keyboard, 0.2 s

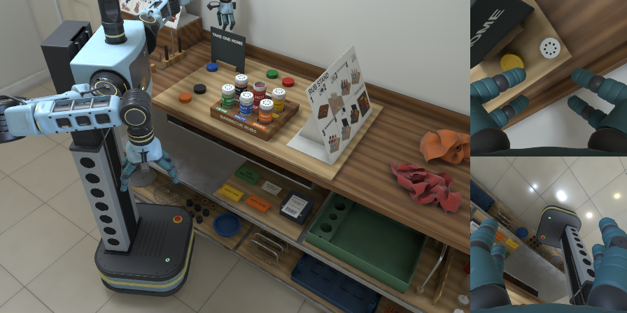R -208 712 695, 0 100 0, -97 0 -23, 112, tips 19 -66 131, 19 66 131, -19 66 131, -19 -66 131. L -30 797 1818, 0 100 0, -30 0 95, 45, tips 19 30 114, 19 -31 114, -19 -31 115, -19 31 114. Base. Camera 966, 1 67 74, 100 -2 0

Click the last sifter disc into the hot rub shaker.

L> f43 w1
